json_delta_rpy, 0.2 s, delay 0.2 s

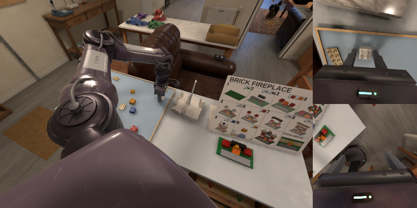R 472 -302 353, 3 -2 -100, -9 -100 1, 110. L 451 492 26, 0 0 -100, -87 -49 0, 46. Base. Head 54 50. Camera 101 63 636, 37 51 -77, 81 -59 0

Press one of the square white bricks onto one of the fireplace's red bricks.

{"left": {"position": {"x": -0.7, "y": -0.1, "z": 0.3}, "rotation": {"roll": -0.1, "pitch": 0.1, "yaw": 0.0}, "grip": 0.06}}
